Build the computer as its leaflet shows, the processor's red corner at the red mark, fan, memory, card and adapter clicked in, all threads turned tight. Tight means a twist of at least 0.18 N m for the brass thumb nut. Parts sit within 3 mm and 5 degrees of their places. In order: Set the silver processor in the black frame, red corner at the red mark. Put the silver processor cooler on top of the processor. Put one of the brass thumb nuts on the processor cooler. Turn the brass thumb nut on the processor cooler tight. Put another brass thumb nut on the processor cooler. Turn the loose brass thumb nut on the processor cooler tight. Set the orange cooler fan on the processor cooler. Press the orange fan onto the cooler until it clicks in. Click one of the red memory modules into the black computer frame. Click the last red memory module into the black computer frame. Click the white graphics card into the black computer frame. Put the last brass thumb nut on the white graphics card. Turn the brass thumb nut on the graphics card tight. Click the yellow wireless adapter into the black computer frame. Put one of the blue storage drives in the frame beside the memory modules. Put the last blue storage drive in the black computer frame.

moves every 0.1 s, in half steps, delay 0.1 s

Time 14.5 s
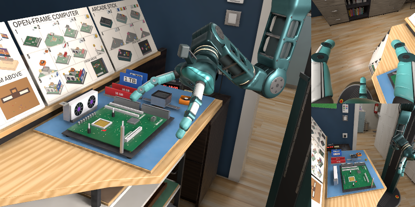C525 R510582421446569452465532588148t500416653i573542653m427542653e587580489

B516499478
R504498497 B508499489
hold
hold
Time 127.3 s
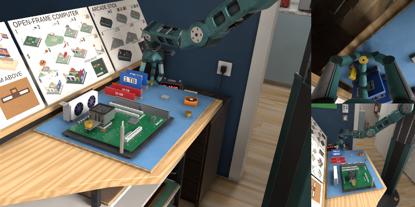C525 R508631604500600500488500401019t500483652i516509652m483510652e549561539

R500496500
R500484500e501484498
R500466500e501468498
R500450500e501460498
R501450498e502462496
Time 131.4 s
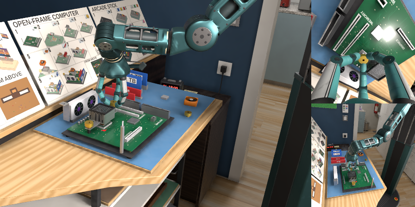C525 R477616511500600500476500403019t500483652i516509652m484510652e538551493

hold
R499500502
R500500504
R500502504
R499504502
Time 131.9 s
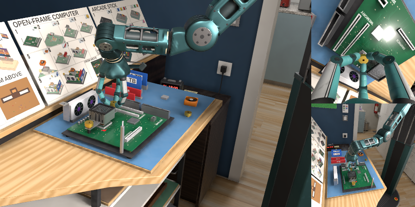C525 R477616511500600500476500403019t500483652i516509652m484510652e538551493

R500506500
R500510500
R500512500
R500512500
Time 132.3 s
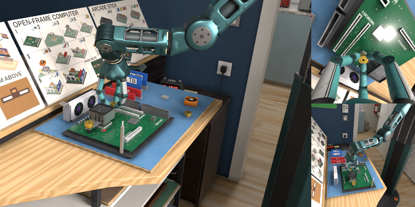C525 R477618511500600500476500403019t500483652i516509652m484510652e538551493

R500512500
R500512500
hold
hold
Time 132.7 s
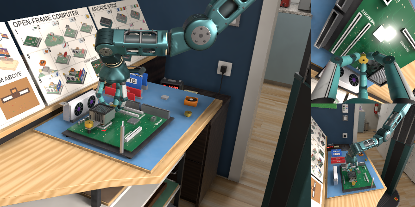C525 R477620511500600500476500403019t500483652i516509652m484509652e537550493

R500504500500524500500
R500504500500548500500
R500502500501558498500
R500502500501554498500
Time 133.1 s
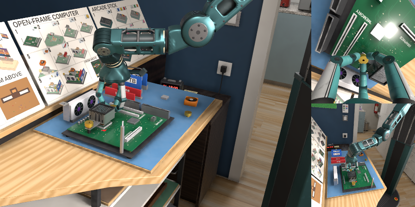C525 R477620511500600500460500408019t500483652i516509652m484509652e534547494

R500502500500536500500
hold
hold
hold
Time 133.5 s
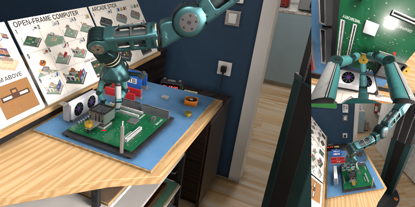C525 R477620511500600500438500422019t500483652i516509652m484509652e529542495

Rt500505498i493496497m506496497
Rt500499500i499500500m501500500
Ri501500500m499500500
Rt500498500i501501500m499501500
Rt500498500i502501500m498501500
hold
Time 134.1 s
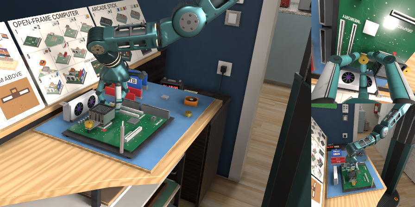C525 R477621511500600500438500422023t500481652i517510653m482510652e529542495

hold
R500500500t500499500m501500500
R500498500t500499500
R500492500t500499500i501500500m500500501
R500484500m499500500
R498474499
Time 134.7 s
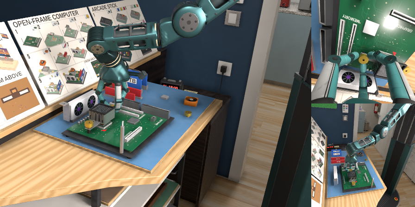C525 R477620511500600500438500422026t500478652i519511653m482511652e529542495

R499476497
hold
hold
hold
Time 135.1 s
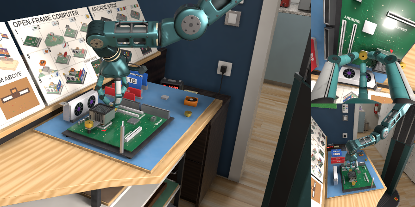C525 R477616511500600500438500422027t500478652i519511653m481511652e530544495

hold
Rt500505500i495497500m503498500
hold
Rt500505500
Rt500505500i495497500m504498500
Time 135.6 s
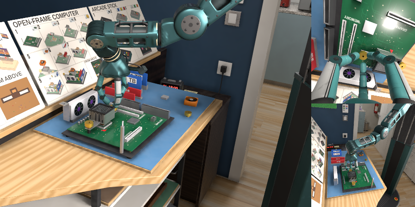C525 R477616511500600500438500422021t500482652i516509653m483510652e530544495

Rt500505500i495497500
Rt500505500i495497500m504498500
Rt500505500i495497499m504498500
Rt500505500i495497499m504498500
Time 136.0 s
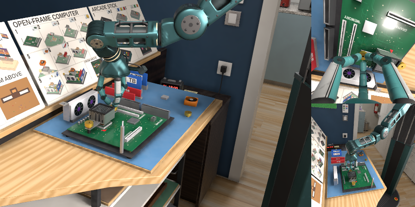C525 R477616511500600500438500422009t500488652i510506653m487508652e530544495

Rt500505500i495497500m504498500
Rt500505500m504498500
Ri496498500m504498500
Rm504498500
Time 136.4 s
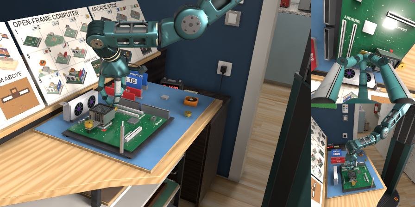C525 R477616511500600500438500422001t500492653i507504653m490506652e530544495

R500500500500476500500m505497500
R500500500500436500500t500505498i495497497m503498498
R501500498500406500500t500507497i492496496m505497497
R503500499500394500500t500506497i493496496m504498497
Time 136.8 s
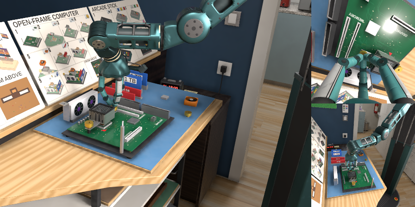C525 R476616511500600500456500410000t500492654i507504654m492504654e534547494

R502500501500394500500t500506497i493496496m505497497
R502500501500394500500
R502500501500394500500t500506497
R502500501499394502500
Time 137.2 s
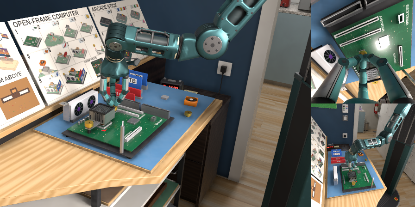C525 R477616511501600500540499408000t500493654i506504654m493504653e551559494

R500500500499394502500
R502500501499394502500t500505497
R501510503501416503500i494496496
R499526502501458503500
